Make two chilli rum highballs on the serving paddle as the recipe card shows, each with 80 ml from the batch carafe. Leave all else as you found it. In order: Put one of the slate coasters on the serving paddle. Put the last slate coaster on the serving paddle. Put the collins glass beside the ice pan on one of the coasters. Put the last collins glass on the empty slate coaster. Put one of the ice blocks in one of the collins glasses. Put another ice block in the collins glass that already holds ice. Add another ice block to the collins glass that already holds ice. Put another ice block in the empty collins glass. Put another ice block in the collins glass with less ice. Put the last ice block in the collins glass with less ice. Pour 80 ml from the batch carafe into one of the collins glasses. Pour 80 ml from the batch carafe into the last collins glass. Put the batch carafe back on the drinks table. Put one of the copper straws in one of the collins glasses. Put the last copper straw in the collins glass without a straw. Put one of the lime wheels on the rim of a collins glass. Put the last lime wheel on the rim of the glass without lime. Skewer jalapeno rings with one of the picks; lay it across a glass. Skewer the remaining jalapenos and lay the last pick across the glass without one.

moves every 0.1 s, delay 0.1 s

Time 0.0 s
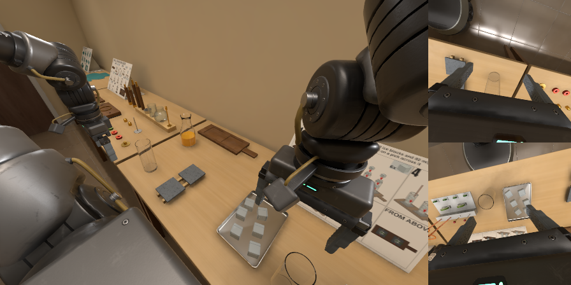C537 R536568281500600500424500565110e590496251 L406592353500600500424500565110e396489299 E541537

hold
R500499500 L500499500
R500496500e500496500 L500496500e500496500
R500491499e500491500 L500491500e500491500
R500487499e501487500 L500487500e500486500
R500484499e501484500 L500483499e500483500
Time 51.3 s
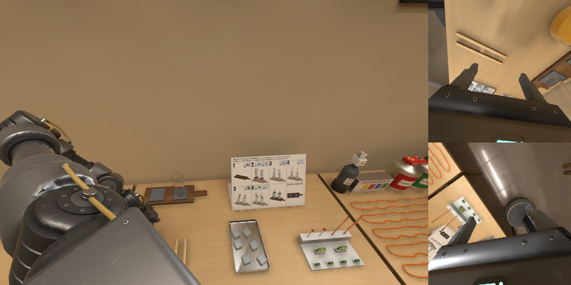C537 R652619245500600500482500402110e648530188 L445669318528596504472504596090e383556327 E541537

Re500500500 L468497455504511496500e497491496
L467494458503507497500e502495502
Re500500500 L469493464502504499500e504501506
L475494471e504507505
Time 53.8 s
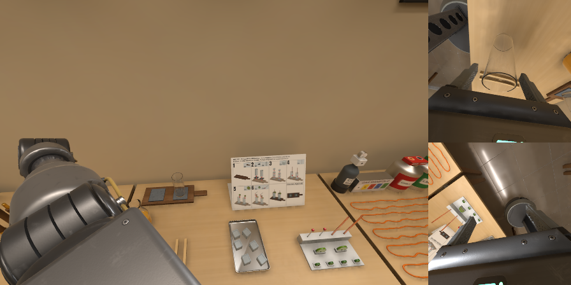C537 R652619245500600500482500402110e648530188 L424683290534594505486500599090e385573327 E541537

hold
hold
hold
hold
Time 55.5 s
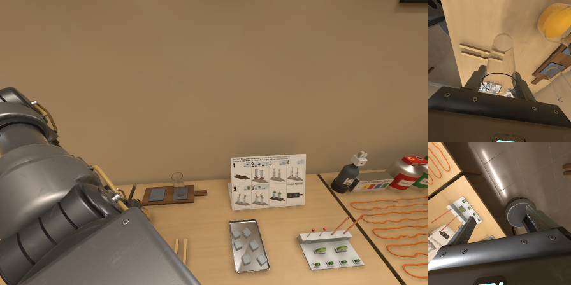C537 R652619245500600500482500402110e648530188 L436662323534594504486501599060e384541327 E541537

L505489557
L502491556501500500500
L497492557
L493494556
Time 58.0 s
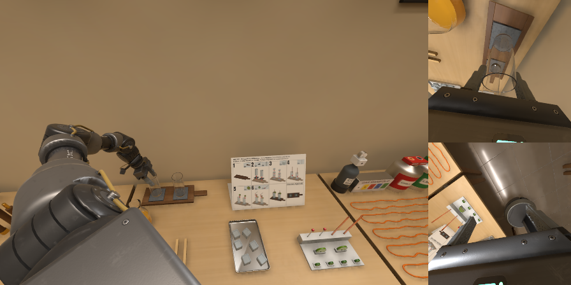C537 R652619245500600500482500402110e648530188 L418675392534594505486500599060e394570337 E541537

L500506500
L500504499
hold
L500500500500500500522
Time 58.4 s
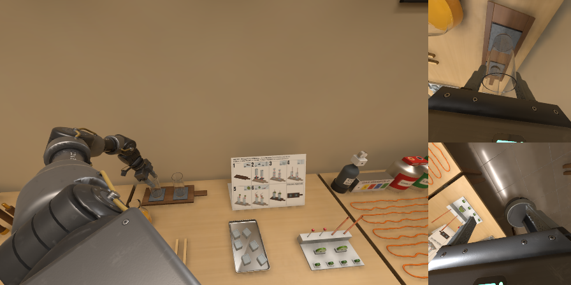C537 R652619245500600500482500402110e648530188 L418678392534594505486500599060e395573337 E541537

L500500500
hold
hold
hold
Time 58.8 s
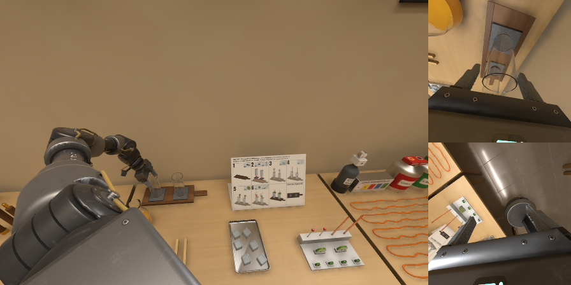C537 R652619245500600500482500402110e648530188 L418678392534594505486500599082e395573337 E541537

hold
L500484500
L501469499500500500469
L505462496500501500500
L513465490500502500500
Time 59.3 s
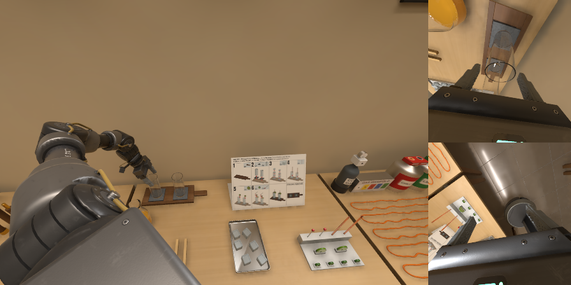C537 R652619245500600500482500402110e648530187 L418670391534594505486500599074e393568336 E541537

L526475482501505501500
L538485474502507502500
L545494470503511503500
L546499470503513504500
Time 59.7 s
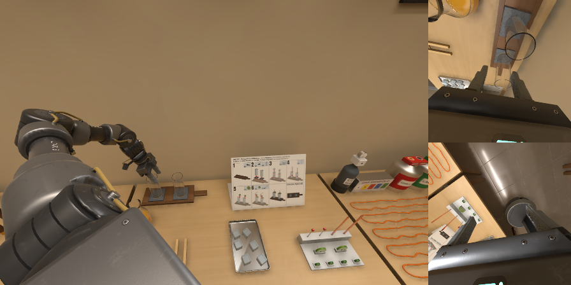C537 R652619245500600500482500402110e648530188 L430661384532595505494497600051e389557334 E541537

L547504471504515504500
L547507471504516504500
L546510472503517505500
L546512472503517505500e518530512
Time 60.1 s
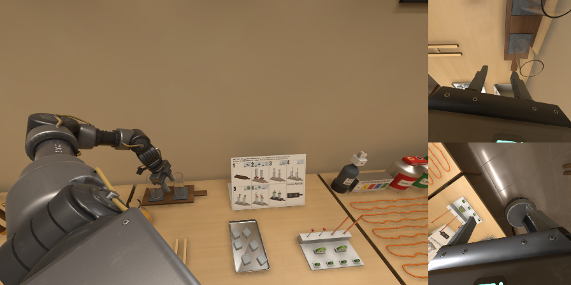C537 R652619245500600500482500402110e648530188 L450663372526596504516492598051e391561336 E541537

L546514473503516505500
L547516473503516505500
L546518473503517505500
L545518474503517504500
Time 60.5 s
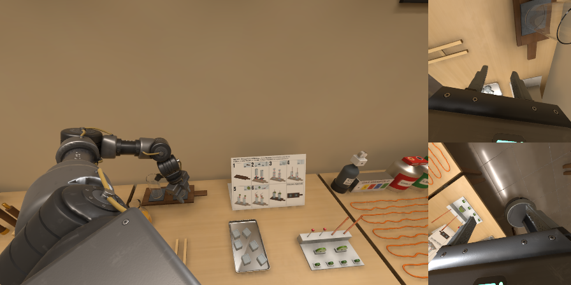C537 R652619245500600500482500402110e648530188 L469669361520598502540490591051e400575341 E541537

L545518473502516504500
L545519473502516505500
L545520473502517505500e553532510
L545520473502517505500e556524511
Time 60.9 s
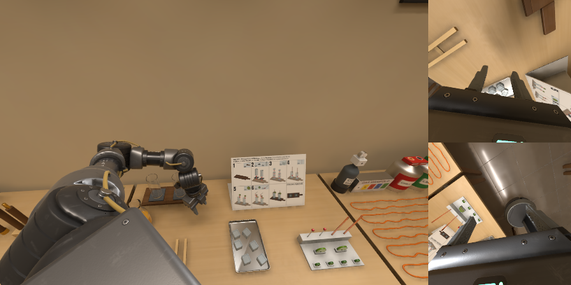C537 R652619245500600500482500402110e648530188 L488677350514599502561490579051e417591346 E541537

L545520473502517505500e559518510
L544520473501516505500e562511510
L543519473501516505500e562508506
L542518473501516504500e563507501
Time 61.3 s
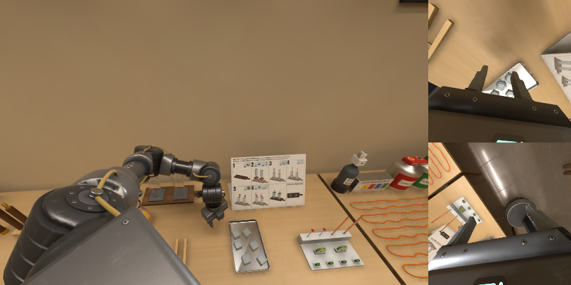C537 R652619245500600500482500402110e648530188 L507685339507600501579494562051e441599351 E541537

L540517473500516504500e560506497
L536514476500514504500e553507493
L530511479500512503500e543508490
L523509483500509502500e534503492
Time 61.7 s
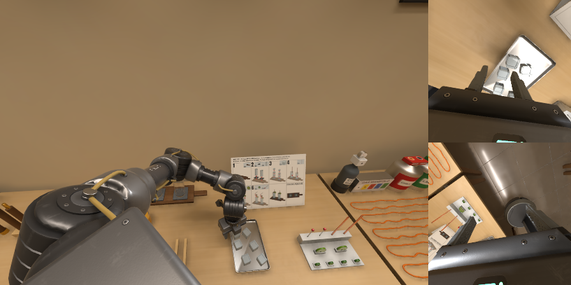C537 R652619245500600500482500402110e648530188 L521692330502600500589498545051e466602350 E541537

L516506488500506501500e526498495
L511504493500504501500e518497497
L505502496e509498499
hold
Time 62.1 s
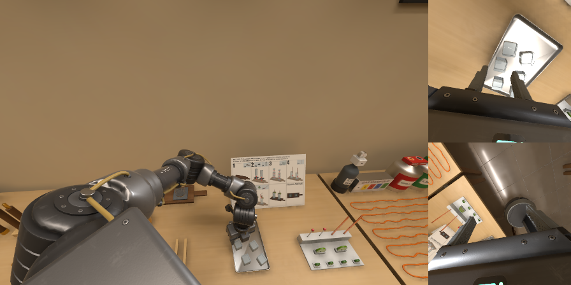C537 R652619245500600500482500402110e648530188 L529695325500600500594500535051e478602348 E541537

hold
hold
hold
L500511501
L500523502
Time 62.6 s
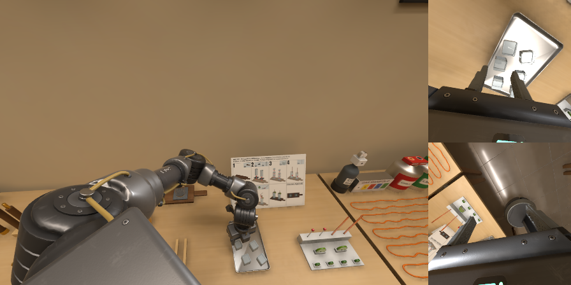C537 R652619245500600500482500402110e648530188 L530695325500600500594500535051e479602348 E541537

L500527501
L500522500
L500512500
L499504500
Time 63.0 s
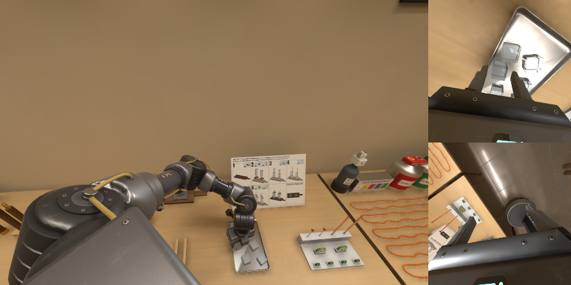C537 R652619245500600500482500402110e648530188 L529705325499600500594501535051e479607345 E541537

hold
L500500500500500500475
L500500500
hold
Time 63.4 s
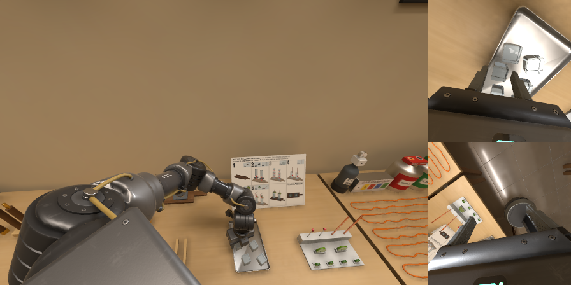C537 R652619245500600500482500402110e648530188 L530705325499600500594501535048e479607344 E541537

hold
hold
hold
L500500500500500500493
L500500500500500500504
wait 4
L499486500
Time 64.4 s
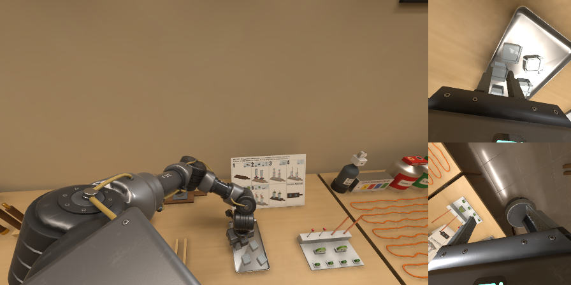C537 R652619245500600500482500402110e648530188 L529705325499600500594501535031e479607344 E541537

L497471501
L488463506500501500500
L477463512500502500500e478475520
L468464517500503500500e472466524
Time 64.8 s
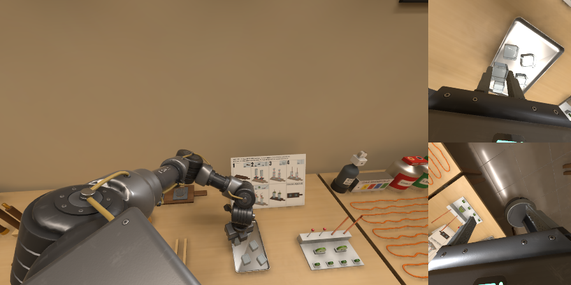C537 R652619245500600500482500402110e648530188 L526694327500600500594500534031e476603348 E541537

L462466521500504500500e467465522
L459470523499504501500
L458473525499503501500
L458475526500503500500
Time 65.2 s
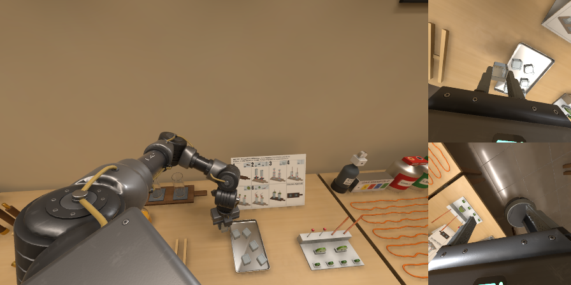C537 R652619245500600500482500402110e648530188 L511680335500600500596500529031e462589357 E541537

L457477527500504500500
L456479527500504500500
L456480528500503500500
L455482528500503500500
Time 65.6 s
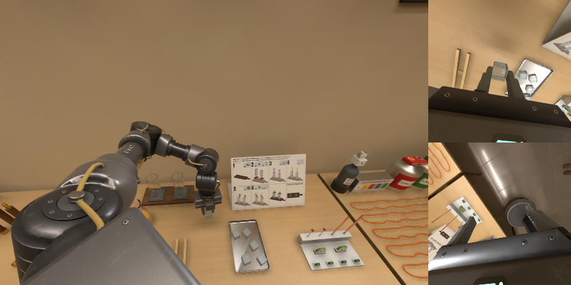C537 R652619245500600500482500402110e648530188 L492671346500600500597500524025e441580358 E541537

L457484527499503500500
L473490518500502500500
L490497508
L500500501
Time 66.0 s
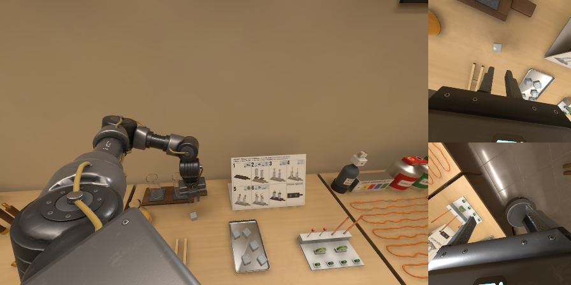C537 R653619245500600500482500402110e649530188 L479665355501600500598499521025e423572355 E541537

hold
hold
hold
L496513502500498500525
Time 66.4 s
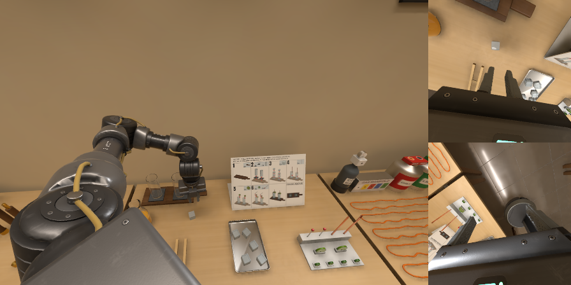C537 R652619245500600500482500402110e648530188 L478665355500600500598500521025e422572355 E541537

L493527505500496500500
L491539507500494500500
L492542509500494500500
L491542509500494500500
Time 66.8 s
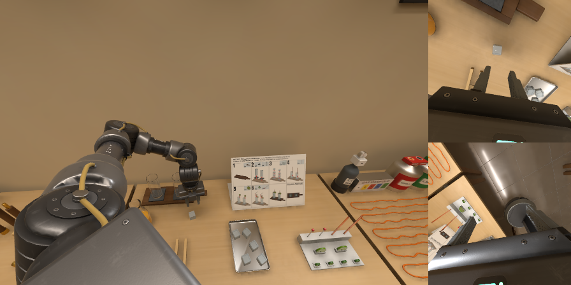C537 R652619245500600500482500402110e648530188 L476677357500600500596500527046e423576354 E541537

L492537508500495500500
L494530505501496499500
L495524504501497499500
L496516502501497500500
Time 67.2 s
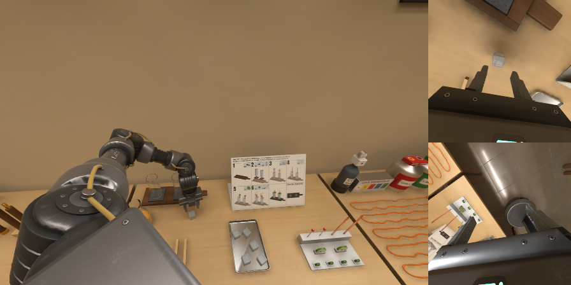C537 R652619245500600500482500402110e648530188 L473691360500600500594500533050e425584352 E541537

L498511501
L499505500500499500500
hold
hold
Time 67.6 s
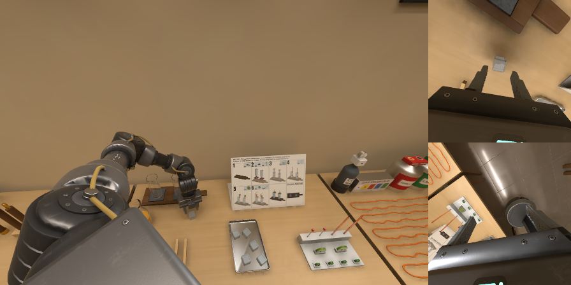C537 R652619245500600500482500402110e648530188 L472696360500600500593500536050e425587352 E541537

hold
hold
L499512501
L499523501
L499526499
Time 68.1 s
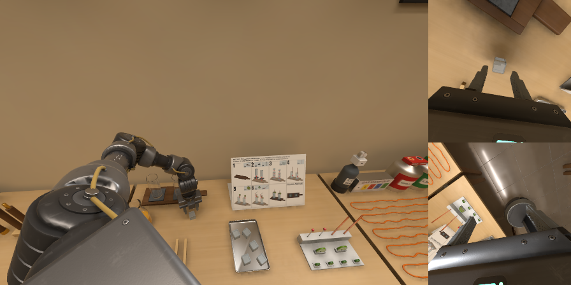C537 R652619245500600500482500402110e648530188 L472699361500600500593500536050e426587352 E541537

L500521499
L499513500e506505500
L500504500
hold
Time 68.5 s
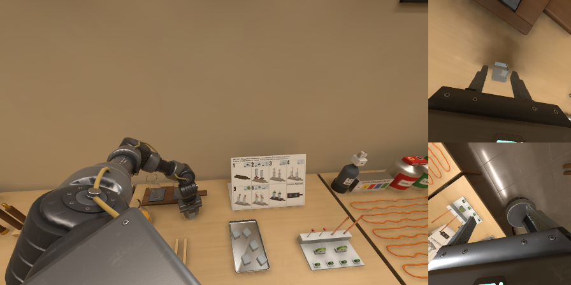C537 R652619245500600500482500402110e648530188 L471706361500600500593500536050e429592351 E541537

L500500499500500500476
L500500500
hold
hold
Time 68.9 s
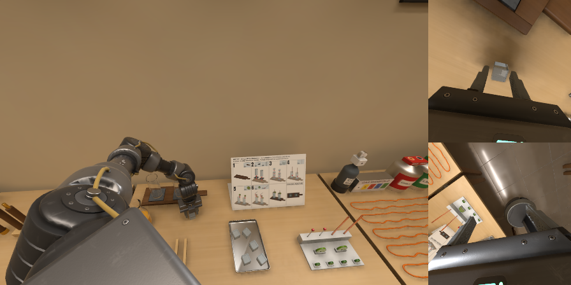C537 R652619245500600500482500402110e648530188 L472706361500600500593500536039e429592351 E541537

hold
hold
L500500500500500500493
L500500500500500500504
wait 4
L499486500
L497472501500501500500
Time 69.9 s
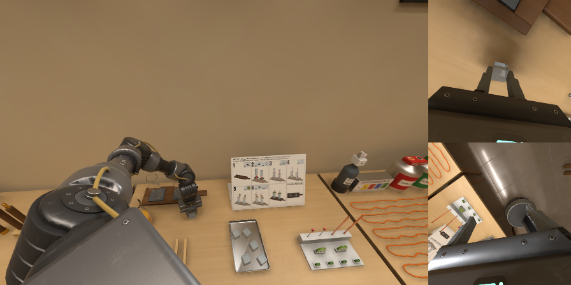C537 R652619245500600500482500402110e648530188 L472706360500600500593500536031e429592351 E541537

L488464504500502500500
L477464506500504500500
L470463510500505500500
L466461513500507500500
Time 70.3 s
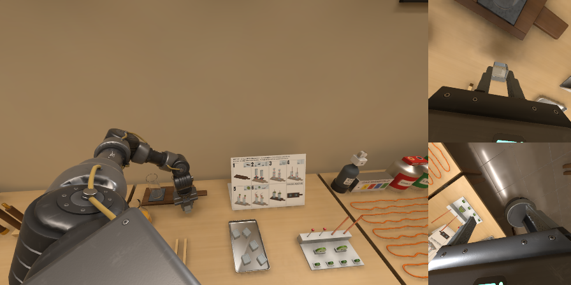C537 R652619245500600500482500402110e648530188 L467693362500600501594500533031e421583351 E541537

L465462515499508500500
L465463517499508500500
L465464519500508500500
L465465520500508500500
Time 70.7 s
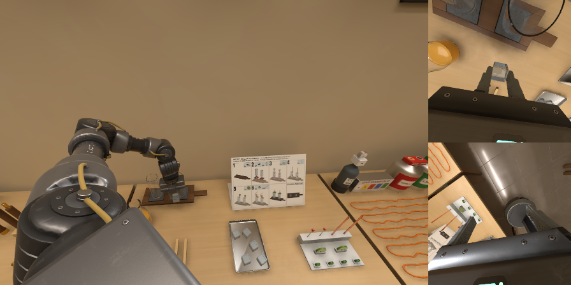C537 R652619245500600500482500402110e648530188 L453677368500600500597500523031e408571347 E541537

L464466522500508501500
L463469523500507501500
L463471526500505500500
L462475527
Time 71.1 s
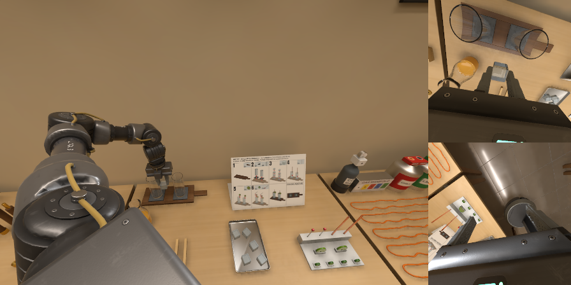C537 R652619245500600500482500402110e648530188 L435662378500600500599500510031e398563342 E541537

L464482526500501500500
L466490524
L472500519
L478507515
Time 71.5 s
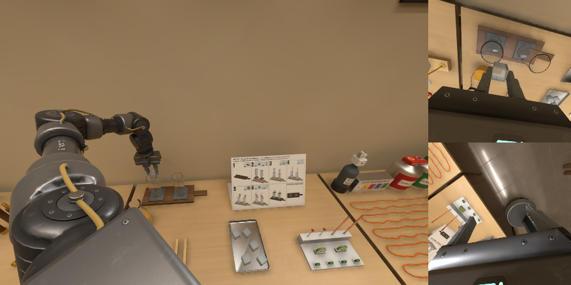C537 R652619245500600500482500402110e648530188 L421655388501600500600499509031e395560339 E541537

L486510509
L492508505
L497504502
L499501500
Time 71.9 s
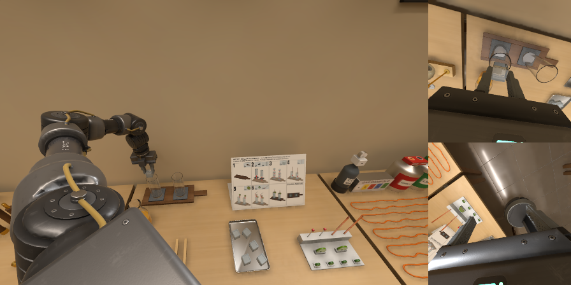C537 R652619245500600500482500402110e648530187 L415659391500600500600500509031e396561340 E541537

hold
hold
hold
L501508500
L501516500
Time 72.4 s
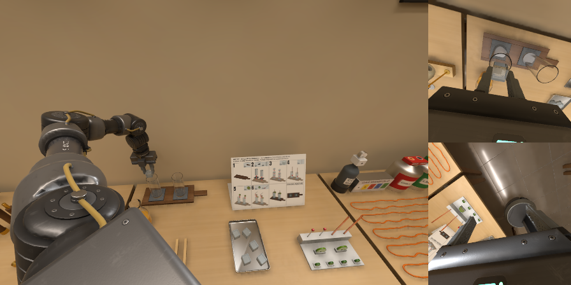C537 R652619245500600500482500402110e648530188 L415659391500600500600500509031e396561341 E541537

L501520500
L500517500
L500513500
L500509499
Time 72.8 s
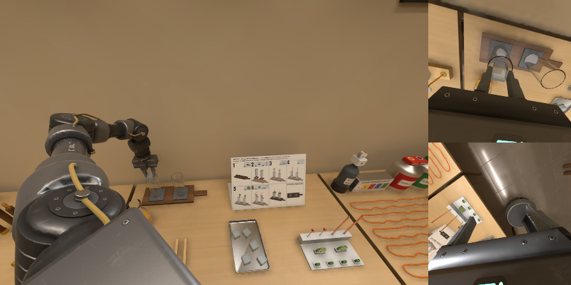C537 R652619245500600500482500402110e648530188 L415666391500600500600500509031e398564342 E541537

L500504499
L500501500500500500514
L500500500500500500511
hold
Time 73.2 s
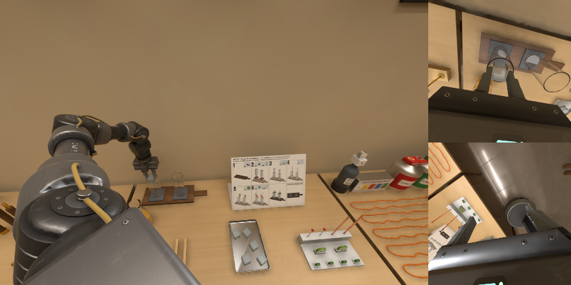C537 R652619245500600500482500402110e648530188 L415668391500600500600500509031e399565343 E541537

hold
hold
hold
hold
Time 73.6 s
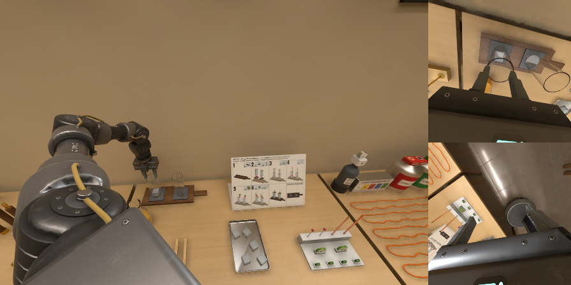C537 R652619245500600500482500402110e648530188 L415668391500600500600500509042e399565342 E541537

L501488499500500500508
L505478498
L517479495
L531487490500502500500
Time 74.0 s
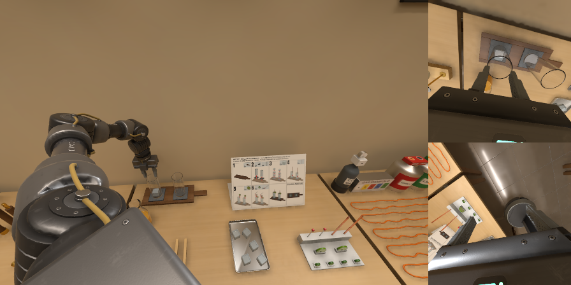C537 R652619245500600500482500402110e648530187 L416664391500600500600500509050e397563341 E541537

L543494484500508500500e506497506
L550498480500515501500
L553501478500520500500
L551504476499523500500
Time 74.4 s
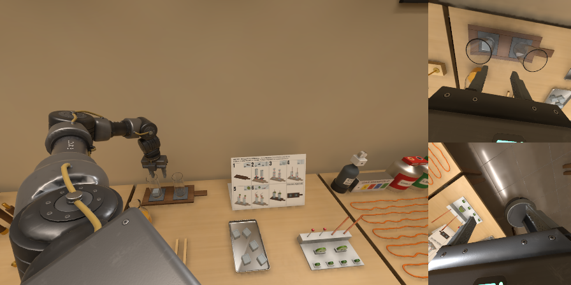C537 R652619245500600500482500402110e648530188 L429661386500600501600500501050e399562343 E541537

L550506475499526500500
L551507475500527500500
L551508475500527500500
L550509475500527500500
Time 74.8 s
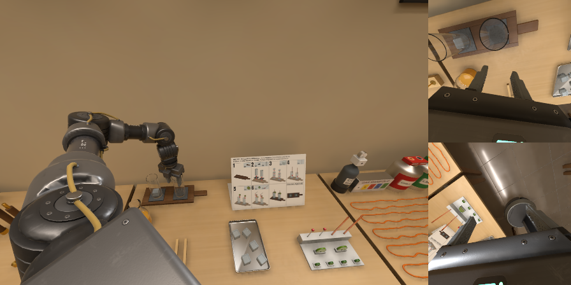C537 R652619245500600500482500402110e648530188 L454663376500600501593501463050e408566349 E541537

L549510475500527500500
L550511474499527500500e539512515
L550512473499526500500e543512514
L549512474500524500500
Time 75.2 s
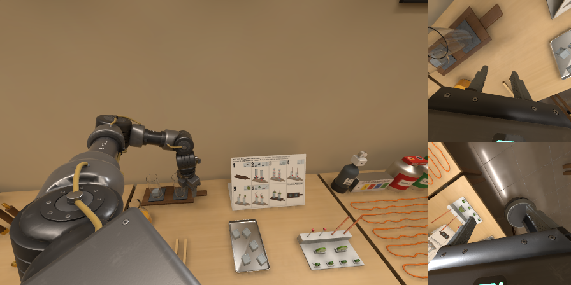C537 R652619245500600500482500402110e648530188 L472666367500600501575501434050e422571355 E541537

L548514474500521500500
L548516474500518500500
L547517474500511500500
L546518473500505499500
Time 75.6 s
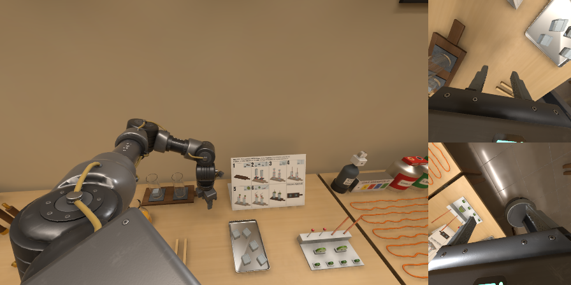C537 R652619245500600500482500402110e648530188 L495673355499600500546501411050e441578359 E541537

L546520474500502499500
L545523474
L540525477
L534526479
